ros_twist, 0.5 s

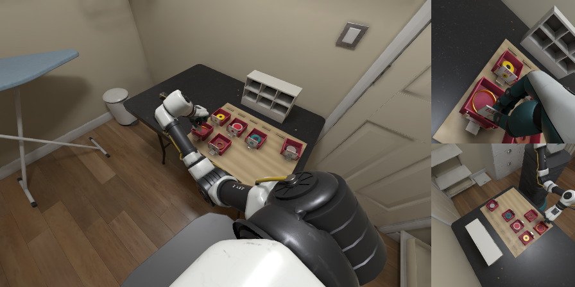R 532 -341 854, 0 0 -100, 26 -97 0, 0, tips 15 39 124, 24 52 126, 6 53 125, -10 42 56, -22 42 51. Base. Head -40 49. Camera 88 -53 1387, 44 -42 -79, -64 -77 5

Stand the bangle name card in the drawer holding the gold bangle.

twist: {linear: {x: 0.005, y: 0.006, z: -0.044}, angular: {x: 0.00, y: -0.02, z: -0.10}}
gripper: {position: 0.000}
thumb: {thumb_x: 0.000, thumb_y: 0.000, thumb_z: 0.000}
index: {index_x: 0.000, index_y: 0.000, index_z: 0.000}
middle: {middle_x: 0.000, middle_y: 0.000, middle_z: 0.000}
ring: {ring_x: 0.000, ring_y: 0.000, ring_z: 0.000}
little: {little_x: 0.000, little_y: 0.000, little_z: 0.000}
cmd_vel: {linear: {x: 0.000, y: 0.000}, angular: {z: 0.000}}
head: {pan: 0.00, tilt: 0.00}
